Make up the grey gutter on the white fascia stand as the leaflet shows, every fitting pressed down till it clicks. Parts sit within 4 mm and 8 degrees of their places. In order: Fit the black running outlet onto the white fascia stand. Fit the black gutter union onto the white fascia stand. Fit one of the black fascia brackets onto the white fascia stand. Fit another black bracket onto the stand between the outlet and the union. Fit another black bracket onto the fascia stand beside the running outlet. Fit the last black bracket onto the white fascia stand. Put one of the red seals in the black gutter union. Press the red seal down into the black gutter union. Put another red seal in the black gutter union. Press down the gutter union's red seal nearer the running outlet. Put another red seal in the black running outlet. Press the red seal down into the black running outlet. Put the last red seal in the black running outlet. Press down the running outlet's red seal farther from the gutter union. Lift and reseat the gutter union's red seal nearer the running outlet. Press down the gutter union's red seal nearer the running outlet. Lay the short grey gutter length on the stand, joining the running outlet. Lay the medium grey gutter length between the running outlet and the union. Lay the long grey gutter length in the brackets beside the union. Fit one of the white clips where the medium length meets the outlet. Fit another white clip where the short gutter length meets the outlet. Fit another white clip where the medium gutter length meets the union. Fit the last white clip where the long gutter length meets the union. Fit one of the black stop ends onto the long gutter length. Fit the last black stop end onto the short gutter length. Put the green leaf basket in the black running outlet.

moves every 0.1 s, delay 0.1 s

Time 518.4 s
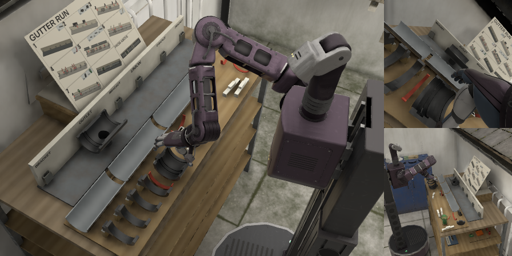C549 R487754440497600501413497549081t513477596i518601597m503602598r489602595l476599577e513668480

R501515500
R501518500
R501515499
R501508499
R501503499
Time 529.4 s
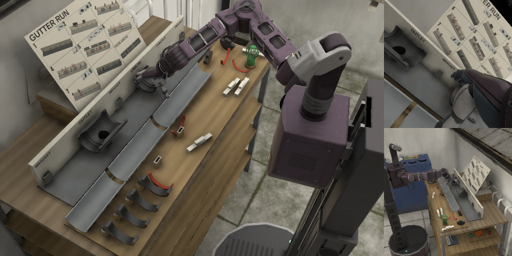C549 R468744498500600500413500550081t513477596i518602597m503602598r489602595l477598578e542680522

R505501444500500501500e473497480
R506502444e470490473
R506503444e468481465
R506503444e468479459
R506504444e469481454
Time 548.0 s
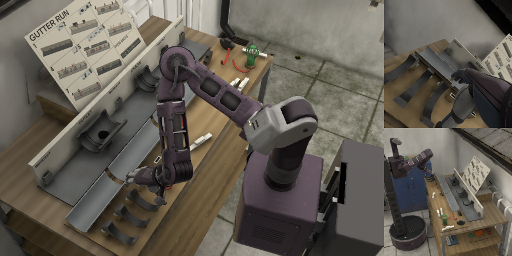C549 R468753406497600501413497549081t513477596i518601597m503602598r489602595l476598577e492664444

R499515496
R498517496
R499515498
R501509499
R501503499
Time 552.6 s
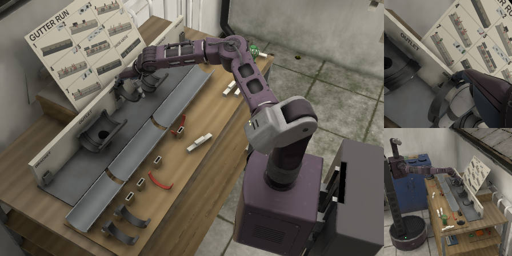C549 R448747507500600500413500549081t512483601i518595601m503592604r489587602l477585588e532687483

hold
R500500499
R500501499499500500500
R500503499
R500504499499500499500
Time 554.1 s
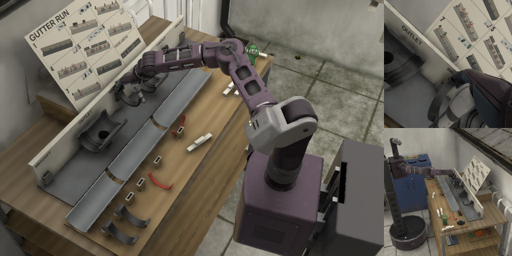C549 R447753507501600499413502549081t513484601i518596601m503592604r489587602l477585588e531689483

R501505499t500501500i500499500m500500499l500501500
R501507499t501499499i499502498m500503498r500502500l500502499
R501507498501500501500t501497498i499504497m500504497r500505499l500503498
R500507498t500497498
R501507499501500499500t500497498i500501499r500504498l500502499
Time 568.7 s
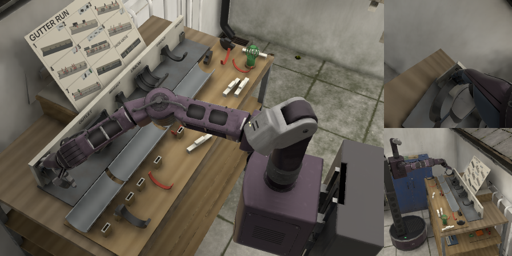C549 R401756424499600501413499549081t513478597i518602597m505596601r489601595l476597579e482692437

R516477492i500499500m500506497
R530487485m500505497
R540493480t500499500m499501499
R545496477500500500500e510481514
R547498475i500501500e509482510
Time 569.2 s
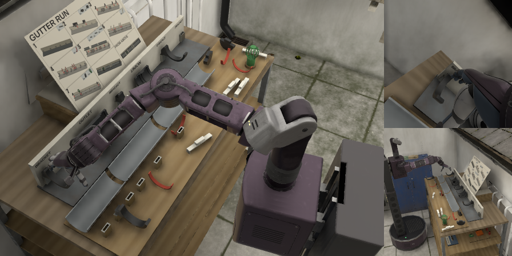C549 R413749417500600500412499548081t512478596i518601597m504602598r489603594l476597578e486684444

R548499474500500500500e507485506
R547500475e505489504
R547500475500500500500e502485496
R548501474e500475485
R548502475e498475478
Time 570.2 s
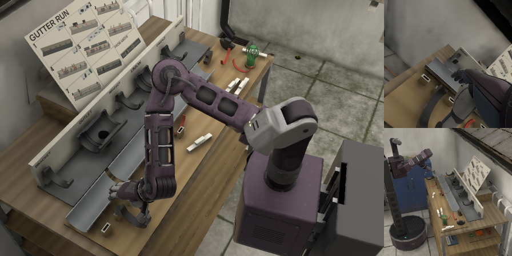C549 R460752393497600501413497549081t513477596i518602597m504602598r489603594l476597578e486667433

hold
hold
hold
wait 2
R500501499
hold
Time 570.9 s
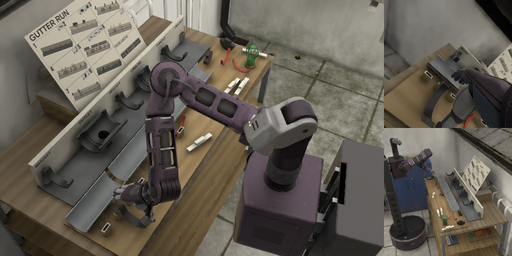C549 R461753393498600501413497549081t513477596i518602597m504602598r489603594l476597578e486667433

hold
hold
R500508499
R500516498
R500518498
R500514499
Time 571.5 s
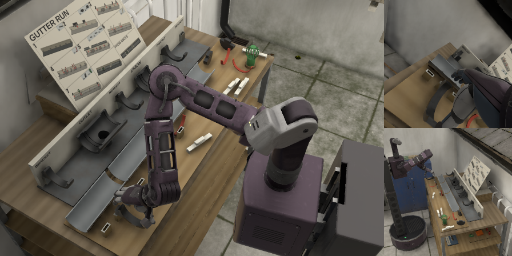C549 R461757392498600501413498549081t513477596i518602597m504602598r489603594l476597578e485670432

R500509500
hold
R501500499
hold
hold
hold
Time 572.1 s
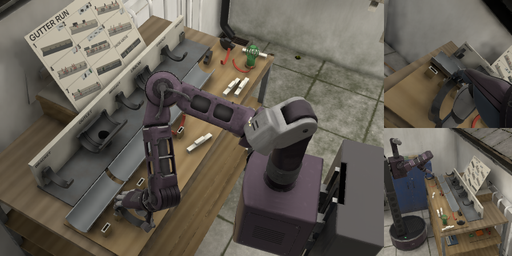C549 R461761392498600501413497549081t513477596i518602597m504602598r489603594l476597578e483674432

R500500499t500507505i500489507m500487507r500488507l500490508
R500501499t500512507i500488508
Ri500488507m500489506r500488506
Rt500501500i500496501r500496502
Rt501512504i500490504m500500499r500495501l500498501
Rt501517506i500490504m499499499
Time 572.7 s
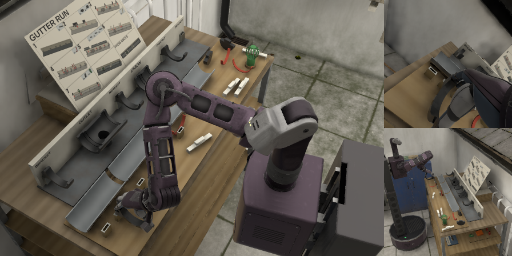C549 R460760393497600502413497549081t512480599i518597601m504592605r489590602l477587586e483674431

hold
R501500499t501516506i500489505m500497501
R500492499t501517505i500487505
R500482499
R501475499t500515505i499489504m500498500e508478501
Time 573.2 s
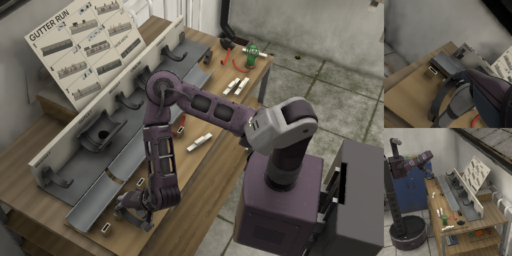C549 R460759392498600501413497549081t512482600i518597601m504593604r489586602l477584588e484673432

R502473499t500511504i499494502m500497500e511471496
R501473499t500497500i500502499m500497501r500502500l499503498e513468493
R500474501e514472499
R500478506
R500489506
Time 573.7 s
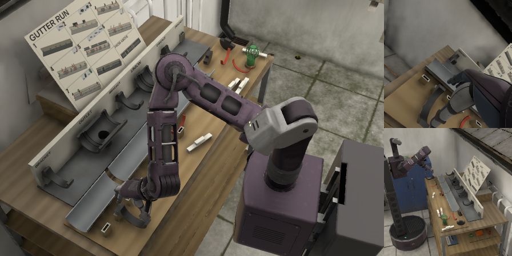C549 R460746393498600501413497549081t513493604i517584606m504588605r489588602l477584588e490659431

hold
hold
R500511495t500498499i500506498m500502500r500502500l500504498
R501522493t500490495i500517491m500514493r501511495l500511492
R500525494t500487493i500517491
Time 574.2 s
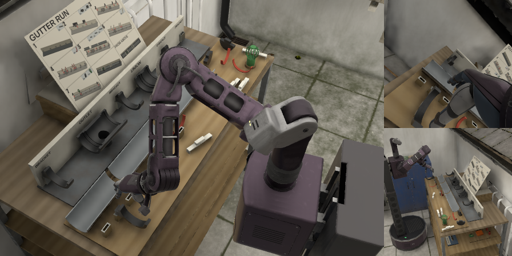C549 R460745394498600501413498549081t513490604i517585606m504588605r489589602l477585588e490658433

R500521496t498489494i500512493r500509495
R501513498t499495496i500506495r500506496
Rt500498498
Rl499503497
hold
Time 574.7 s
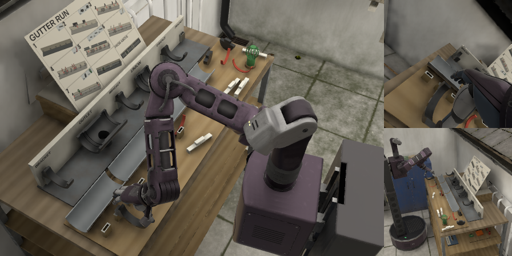C549 R460754392498600501413497549081t512478596i517600597m504602598r490602595l477593582e486665430

R500501499
R500507499
R500514499501500501500l500503497e494509494
R501516499e494510493
R501514499l499503497
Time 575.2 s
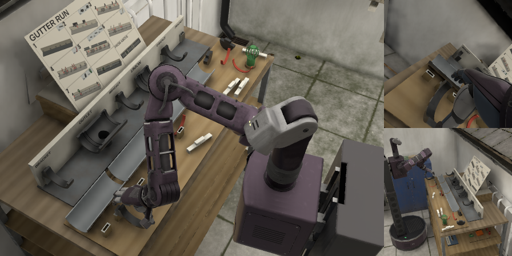C549 R460757392497600502413497549081t513477596i517601597m504602598r490603595l477594582e485667429

R501508499
hold
Rl499503497
hold
Rt500502502i500495504m500493504r500494504l499496503
R500501499t500512507i500489507m500487507r500487507l499492506
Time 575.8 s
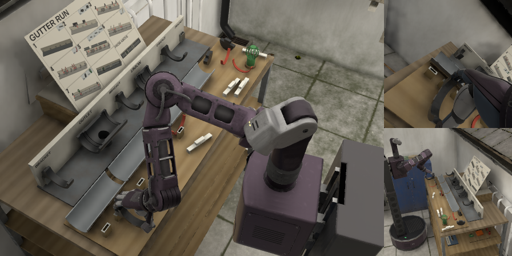C549 R460760392497600502413496549081t512477596i517601597m504601599r490601595l477594582e483670428

Ri500488507m500488506r500487507
Ri500494504m500495503r500495503l500497502
Rt501500499i500494502m500500499r500495501l500499501
Rt501507502i500489504m500498500
Rt501505501i500490504m500499500
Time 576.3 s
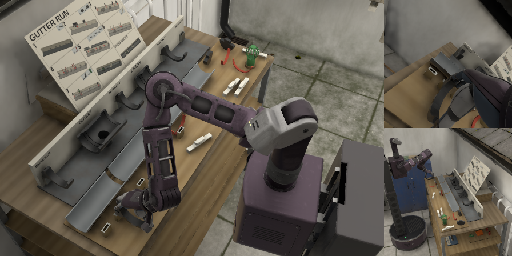C549 R460760393496600502413496549081t512481599i517596601m504592604r490588602l476586587e483670428

Ri500492503
Rt500504501m500499500
hold
R502500499
R502492499
R502483498
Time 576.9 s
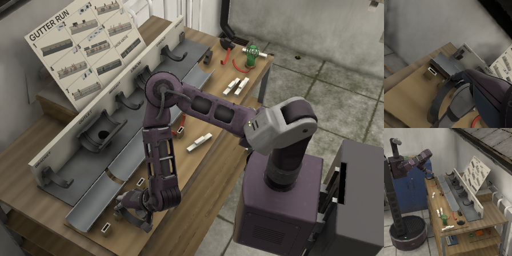C549 R460760393496600502413495549081t513483599i518596601m504592604r490587602l476586587e483670428

R502475498t499505502i499491503m500498500
R502473498t499507502e511477504
R502472498e512477504
R501472501t500509503i500490503m500497501e513478507
R499472512t500510504i500490504e518479517
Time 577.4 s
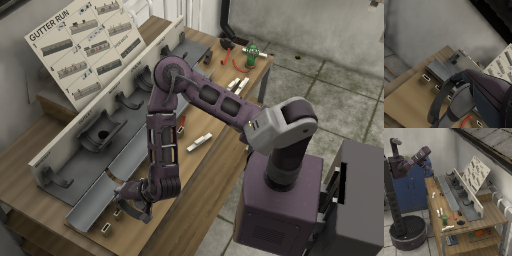C549 R461747392497600502413496549081t512483600i518595602m504591604r490587602l476586587e488661430

R499474525t500511504i499489504m500496501e523482528
R498479539499500499500t500513504e529486539
R498484550t500515504i499488504e534491546
R498489555e536497547
R498492555t499515503i499487504m500494500e536509549
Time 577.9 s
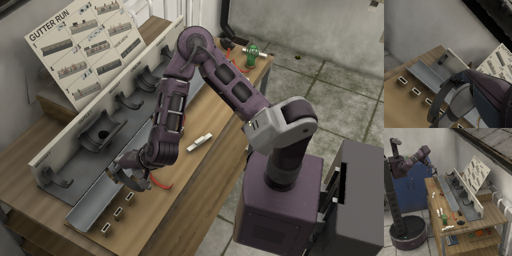C549 R459736411498600501413498549081t513484601i518595601m504592604r490587602l476586587e502652446

R497494553e537524553
R497496554e539530550
R497498554e539533543
R497499554500500499500e538535536
R498501555t498513503m501493502e537534529
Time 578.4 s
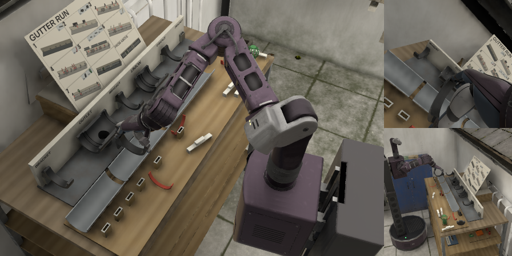C549 R458733444499600500413499549081t513485601i517596601m503592603r490587602l476586587e526667476

R498501555e534531522
R497502554e530529517
R497504555
R497506553
R498507549
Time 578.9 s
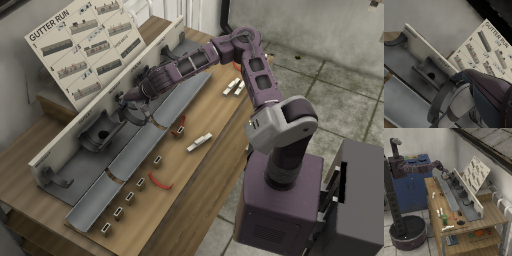C549 R456735472499600500413499549081t513484601i517595601m504592604r490587602l476586587e539679484

R498509538e506512503
R499510525e502511502
R499507512500501499500e501506501
hold
R500499498501500500500
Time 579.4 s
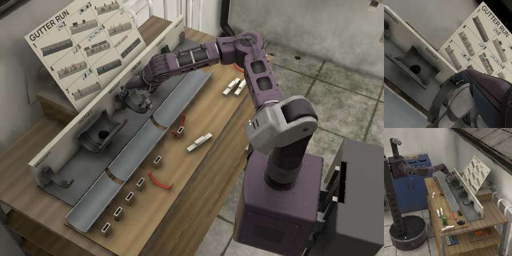C549 R456740487500600500413500549081t512484601i517595601m504592604r490587602l476586587e542685485

hold
hold
hold
B499496500
Rt498513503i500486504 B498489500
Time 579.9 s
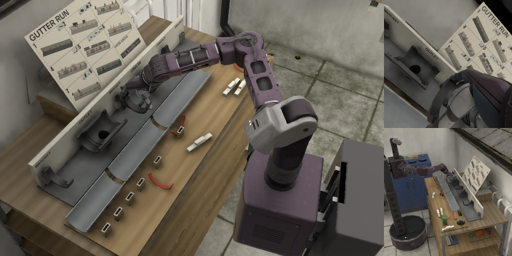C549 R456740487500600501413500549081t512484601i517595601m504592604r490587602l476586587e542685485

B496482500
B494474500
B493467500
B492461500
B491456500
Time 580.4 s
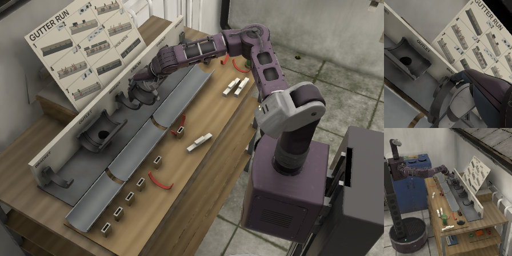C549 R462740499500600501413500549081t512484601i518595602m504592604r490587602l476586587e548685495

B489451500
B489447500
B488444500
B488442500
B487441500
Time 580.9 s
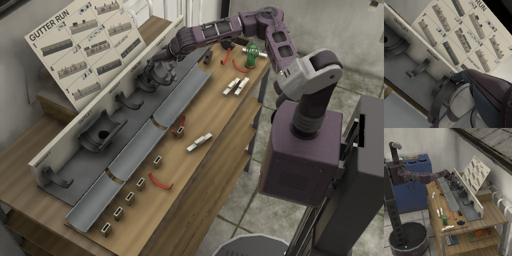C549 R477740524500600500413500549081t512484601i518595602m504592604r490587602l476586587e562685520

B487440500
Rt500513503i498486504 B487440500
B488442500
B489446500
B489450500
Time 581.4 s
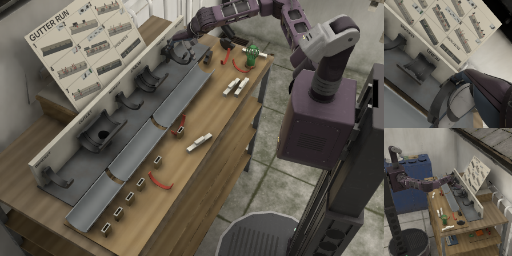C549 R493740553500600500413500549081t512484601i517595602m504592604r490587602l476586587e578685549

B490454501
B491459501
B493465500
B494472499
B495478500
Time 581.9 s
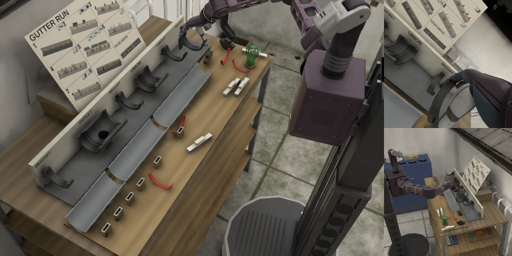C549 R504740573500600500413500549081t513484601i517595601m504592604r490587602l476586587e590684570

B497485500
B499493500
hold
hold
hold
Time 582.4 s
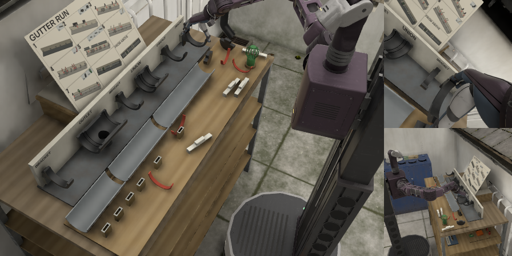C549 R507740578500600501413500549081t513484601i517595601m504592604r490587602l476586587e593684576

hold
R501501514
R500502528
R499504539
R498506547t498512503m501493501
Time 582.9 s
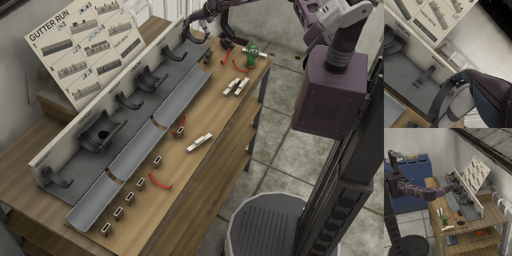C549 R506741588500600500413500549081t513484601i517595601m504592604r490587602l476586587e594686577

R498508550
R499509547
R500511535
R500511522
R500506510
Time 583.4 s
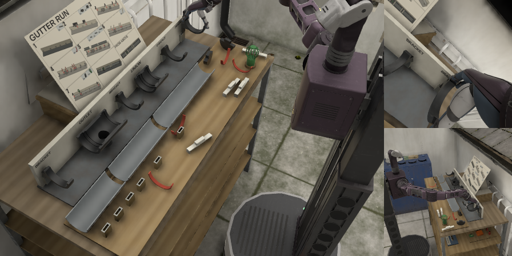C549 R506747610500600500413500549081t512483600i517595602m504591604r490587602l476586587e589690576

R500501502e497498499
hold
hold
hold
hold
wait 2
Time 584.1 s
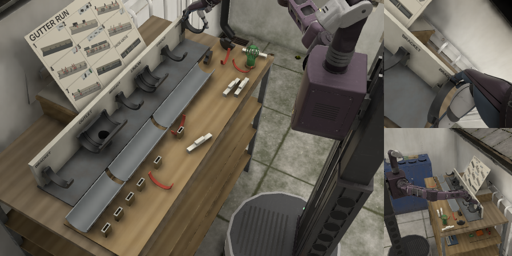C549 R506747611500600500413500549081t512483600i517595602m504591604r490587602l476586587e588689576

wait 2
R500498499498500503500
R499497500496501505500
R499498500
R500500499
R500502498
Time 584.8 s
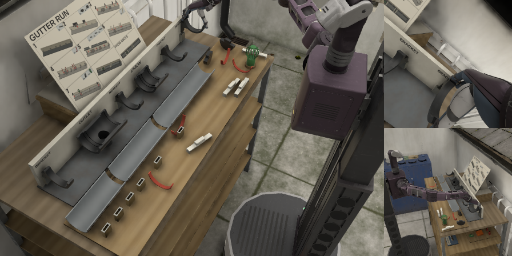C549 R505747611496600497413498550081t512483600i517595602m504591604r490587602l476586587e588690576

R500505498t500512503i499486504
R500507498
R501507498
R501507499
R501508499
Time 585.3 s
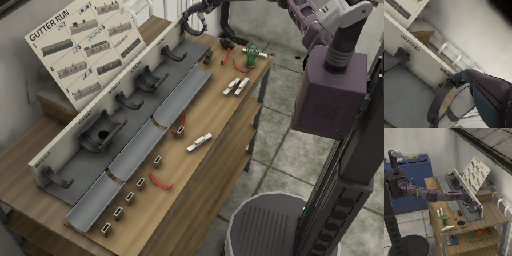C549 R505750611496600497413498550081t513483600i517595602m504591604r490587602l476586587e588691576

hold
hold
hold
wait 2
R501503498t497506502i499493503m500497501
R501507498t500501500i500501500m500500501
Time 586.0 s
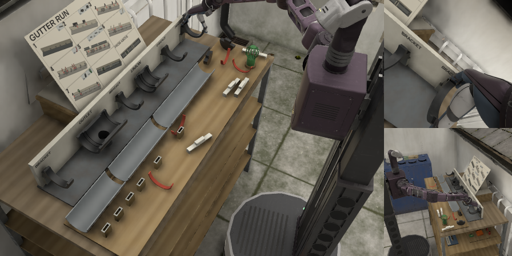C549 R505753611496600497413498550081t513483600i518595602m504591604r490587602l476586587e588692576

R501509498501500499500t500498499i500502499m500502499r500502500l500502498
R501509498502499497500t501496497i500504497m500504497r500505500l500504497
R501509498502499496500t499496498m500504497r500505499l500505497
R501509498501500495500t500498499
R501510498500500495500t501500500i500504497
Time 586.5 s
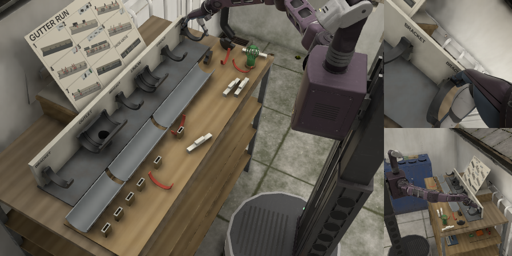C549 R505757611500600499413501549081t512479598i517599600m504596602r490592601l476591583e585694575

R501512499498500495500t501501500
R501515499497500494500i501501498
R500517499497500493500i501500498
R500518500
Rm500497502
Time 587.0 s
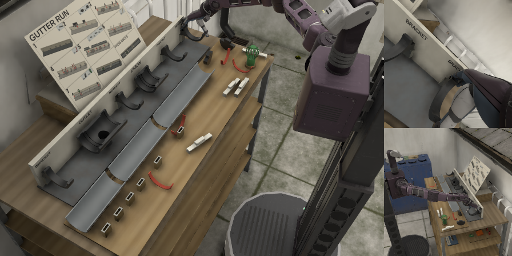C549 R506758610503600499413503549081t513480598i517602598m504599600r490592601l476591583e582695574

hold
Ri500500501m500495503
Rm500495504
Ri500499502m500494504
R500514500m500494504
R500506500498500496500
